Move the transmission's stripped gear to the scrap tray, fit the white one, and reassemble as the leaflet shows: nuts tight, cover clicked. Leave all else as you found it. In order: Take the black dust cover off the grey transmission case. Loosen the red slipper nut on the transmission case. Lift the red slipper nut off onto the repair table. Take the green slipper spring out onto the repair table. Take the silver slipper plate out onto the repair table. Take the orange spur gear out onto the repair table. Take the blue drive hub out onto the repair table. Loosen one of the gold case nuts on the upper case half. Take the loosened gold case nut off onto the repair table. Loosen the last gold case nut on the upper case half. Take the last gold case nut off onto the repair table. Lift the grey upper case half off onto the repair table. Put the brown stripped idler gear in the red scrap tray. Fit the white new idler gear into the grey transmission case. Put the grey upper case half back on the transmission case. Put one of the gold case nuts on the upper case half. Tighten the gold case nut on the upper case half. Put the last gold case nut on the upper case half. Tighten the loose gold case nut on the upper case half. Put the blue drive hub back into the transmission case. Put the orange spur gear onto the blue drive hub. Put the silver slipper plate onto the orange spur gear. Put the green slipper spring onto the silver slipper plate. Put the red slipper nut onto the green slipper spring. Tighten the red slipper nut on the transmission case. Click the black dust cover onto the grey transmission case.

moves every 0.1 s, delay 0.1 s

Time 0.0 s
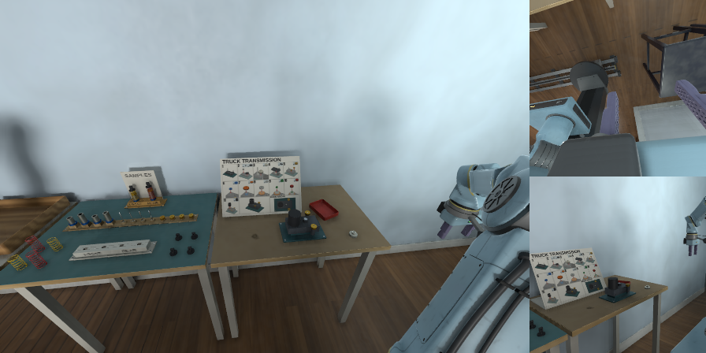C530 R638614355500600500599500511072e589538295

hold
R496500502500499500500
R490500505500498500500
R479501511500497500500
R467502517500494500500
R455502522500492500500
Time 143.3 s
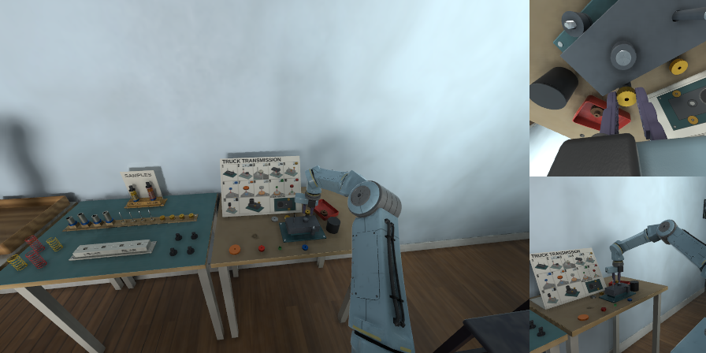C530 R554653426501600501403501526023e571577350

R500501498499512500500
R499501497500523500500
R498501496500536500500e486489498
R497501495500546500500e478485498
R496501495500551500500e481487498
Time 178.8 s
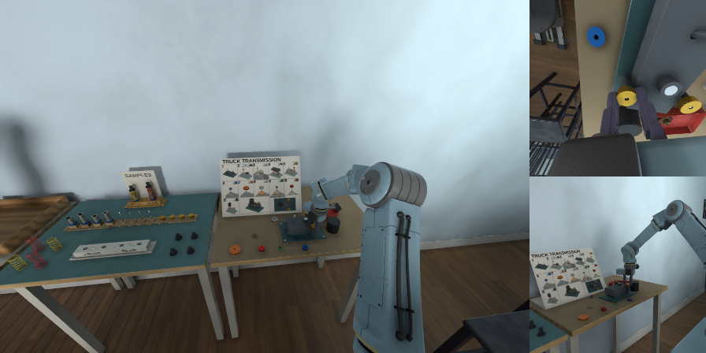C530 R555654401500600500477500597023e565555336

R495501500500556500500
R494501501500557500500
R495501502500557500500
R495501503500558500500
R496501504500558500500
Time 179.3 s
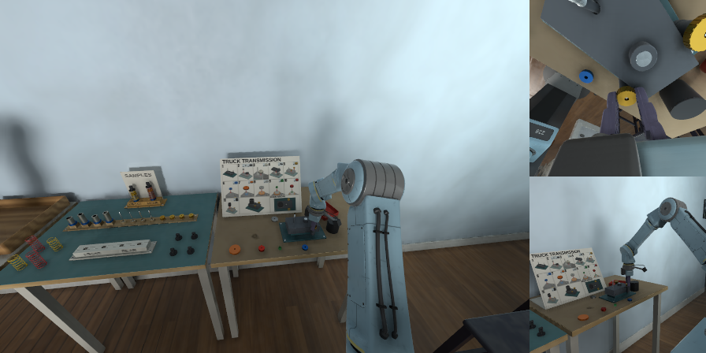C530 R553654402500600500567500574023e554553337

R497501505500558500500
R498501506500558500500
R499501506500560500500
R501501506500559501500
R502501506500558501500
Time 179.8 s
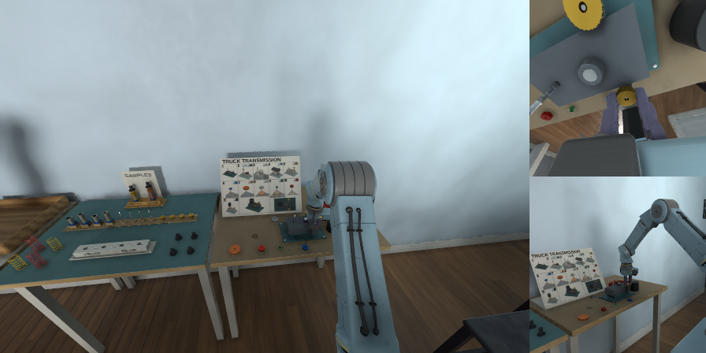C530 R552654405500600500596500473023e542555339

R503501505500558500500
R504501505500559500500
R505501503500559500500
R506501502500558500500
R506501501500559500500
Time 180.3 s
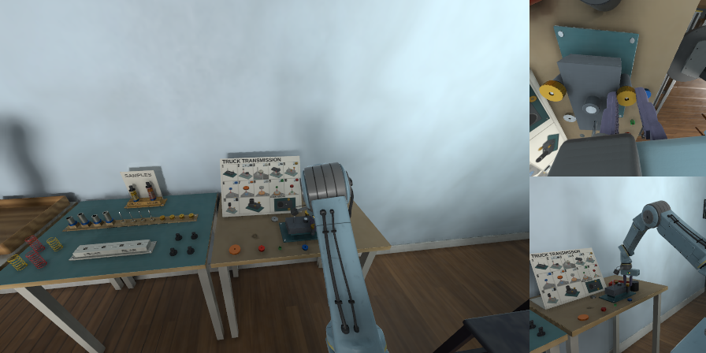C530 R554654407500600500519500402023e532559341

R506501500500559500500
R506501498500559500500
R505501497500558500500e477512504
R505501496500558500500e476513504
R504501495500559500500
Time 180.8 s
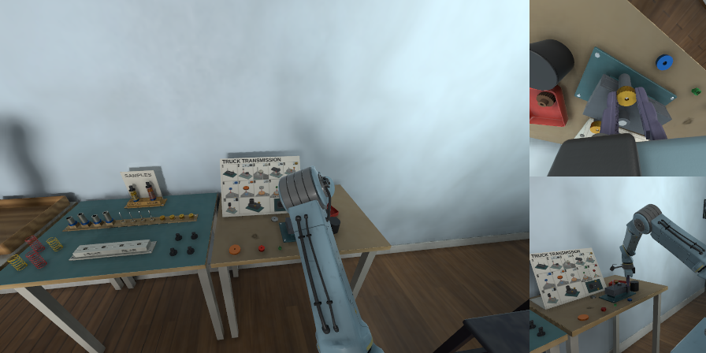C530 R557654406500600500421500438023e520565343

R503501494500559500500
R501501494500556500500
R500500495500546500500
R500500496500534500500
R500500497500523500500
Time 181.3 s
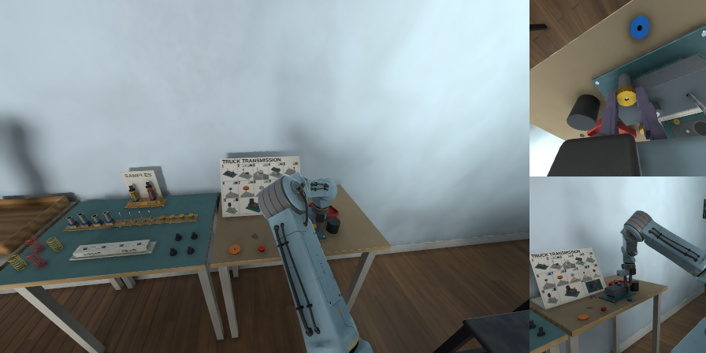C530 R557654403500600500403500525023e510571344

R500500498500513499500
R500500499500506499500
hold
hold
R503500501500486500510
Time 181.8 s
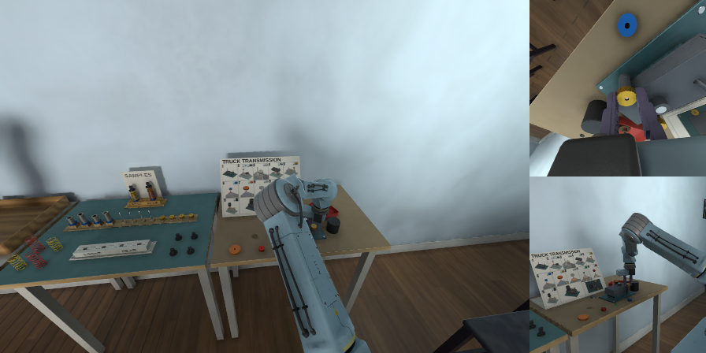C530 R557654403500600500407500537023e508573344

R505500502500470500500
R504500504500456500500
R500500507500446500500
R498500508500441500500
R497500508500441500500
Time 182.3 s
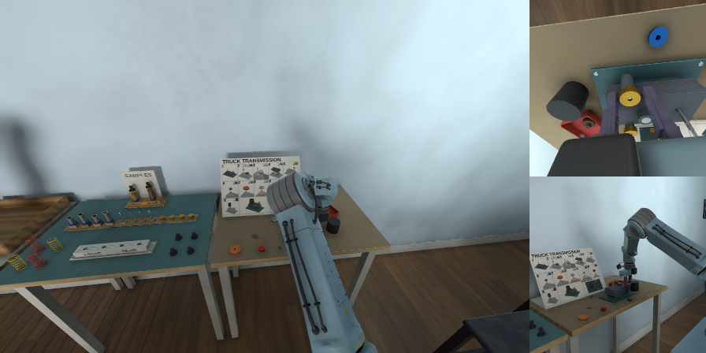C530 R558654406500600500410500456033e519566344

R495500506500441500500
R493500505500441500500
R492499504500441500500
R492500502500440500500
R492500499500441500500
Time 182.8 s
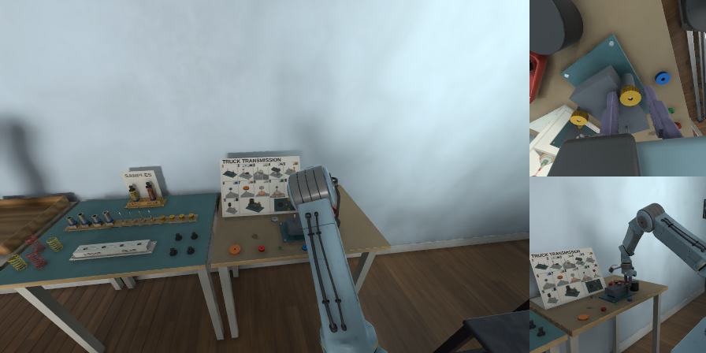C530 R554654408500600500500500400033e530561342

R492500497500441500500
R493499496500440500500
R494500495500440500500
R495500494500441500500
R496500493500441500500
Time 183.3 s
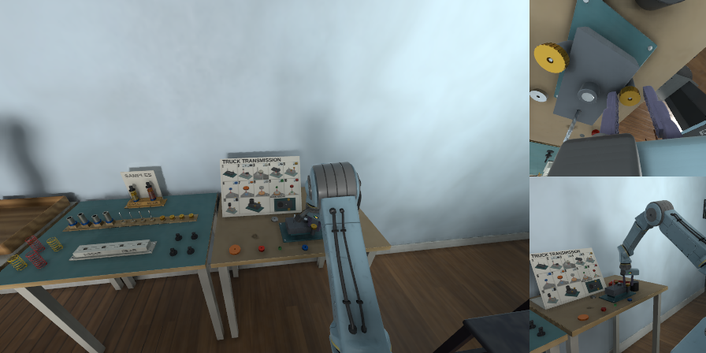C530 R551654406500600500590500456033e540556340

R499500492500442500500
R500500492500441500500
R502500492500441500500
R504500493500440500500
R505500493500440500500
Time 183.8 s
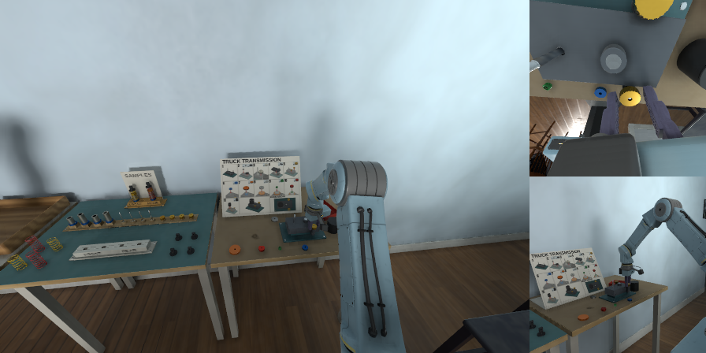C530 R551654402500600500579501561033e552554337

R506500495500442500500
R507500497500442500500
R508500498500443500500
R508500500500444500500
R508500501500444500500
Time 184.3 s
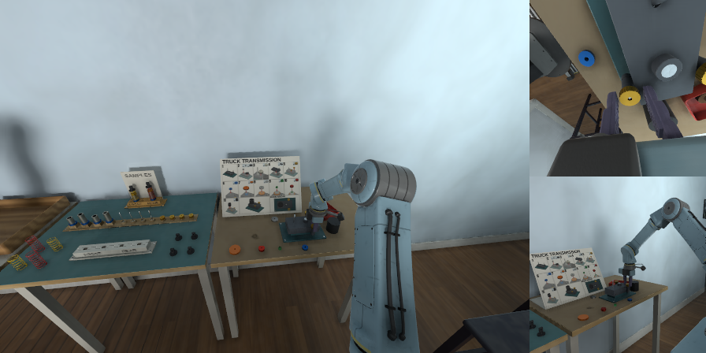C530 R555654400501600500483501599033e564554335

R507501503500445501500
R507500504500446501500
R505500505500452500500
R502500505500461500467
R500500504500474500500
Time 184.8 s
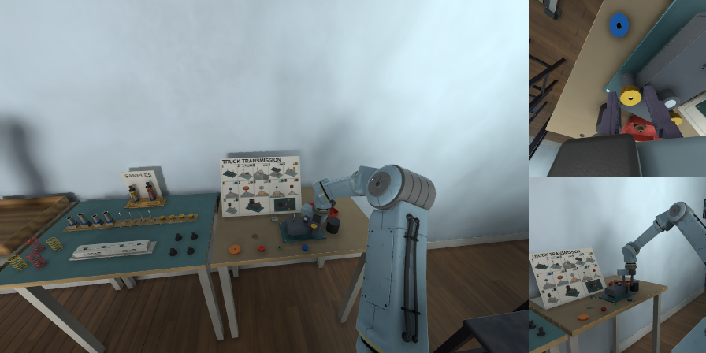C530 R558654402500600500411500546032e573558336

R498501502
R498500500500505500500
R499500498500519500500
R498500497500534500500
R497500496500546500500
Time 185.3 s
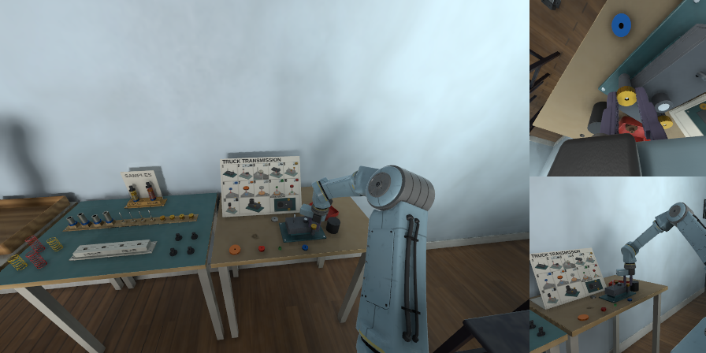C530 R557654402500600500420500560023e571558336

R496500497500553500500
R495500497500555500500
R495500498500556500500
R495500500500556500500
R495500501499557500500
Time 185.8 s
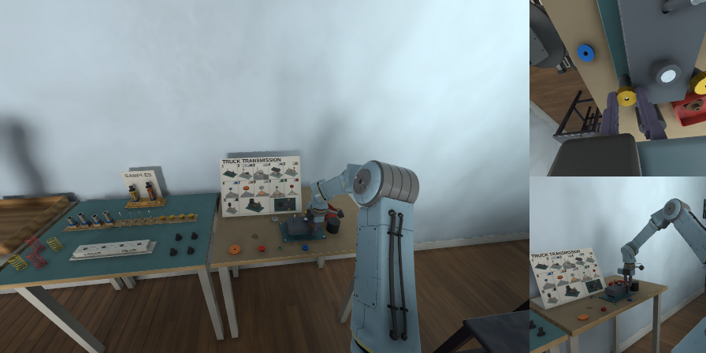C530 R554654401500600500510500600023e561554336

R495500502499557500500
R495500503500557500500
R496500504500556500500
R497500505500557500500
R498500506499557500500
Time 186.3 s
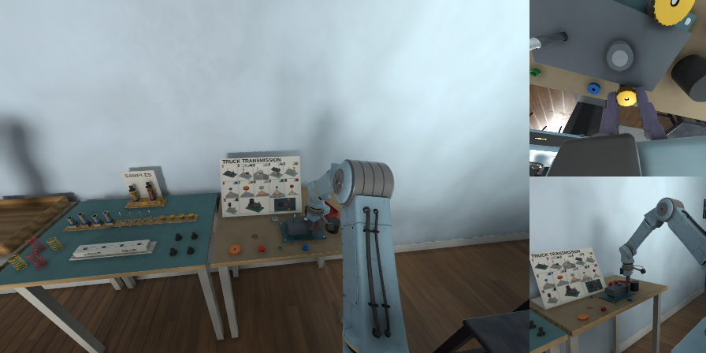C530 R552654403500600500592500540023e550554337

R499500506499556500500
R500500506500557500500
R502500506500557500500
R503500505500556500500
R504500505500556500500
